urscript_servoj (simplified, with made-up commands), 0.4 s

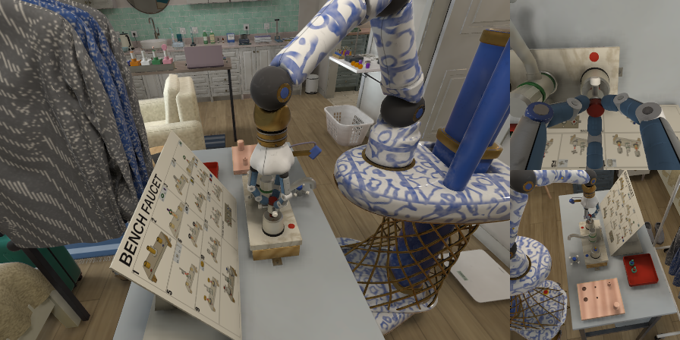R joints -32 26 5 95 -2 59 -28, 441 282 157, -1 0 -100, 39 92 0, 17, tips 0 -16 146, 15 9 146, -14 8 146. Torso joints 519. Base. Camera 446 729 536, 6 -83 -56, -100 -4 -4
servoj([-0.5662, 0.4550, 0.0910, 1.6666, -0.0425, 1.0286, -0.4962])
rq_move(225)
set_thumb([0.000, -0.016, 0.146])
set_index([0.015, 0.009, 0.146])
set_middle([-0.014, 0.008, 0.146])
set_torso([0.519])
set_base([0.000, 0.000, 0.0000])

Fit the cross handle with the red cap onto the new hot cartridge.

servoj([-0.5665, 0.4708, 0.0911, 1.6795, -0.0449, 1.0005, -0.4944])
rq_move(252)
set_thumb([0.000, -0.010, 0.143])
set_index([0.007, 0.004, 0.142])
set_middle([-0.008, 0.005, 0.143])
set_base([0.000, 0.000, 0.0001])
